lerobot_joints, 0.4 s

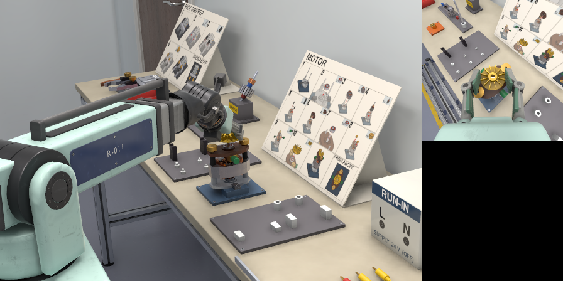R joints -37 86 31 31 18 -35 157, 587 448 146, 52 61 -60, 76 -65 0, 49. Torso joints 640. Base. Camera -27 -997 729, 34 87 -36, 92 -39 -6
{"j1.pos": -36.6, "j2.pos": 85.8, "j3.pos": 31.3, "j4.pos": 31.3, "j5.pos": 18.0, "j6.pos": -35.0, "j7.pos": 156.9, "grip.pos": 51, "t1.pos": 639.6, "forward.pos": 0.0, "left.pos": 0.0, "turn_left.pos": 0.0}

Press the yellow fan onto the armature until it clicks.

{"j1.pos": -36.6, "j2.pos": 84.4, "j3.pos": 32.0, "j4.pos": 32.0, "j5.pos": 18.7, "j6.pos": -33.6, "j7.pos": 156.1, "grip.pos": 41, "t1.pos": 639.6, "forward.pos": 0.0, "left.pos": 0.1, "turn_left.pos": 0.0}
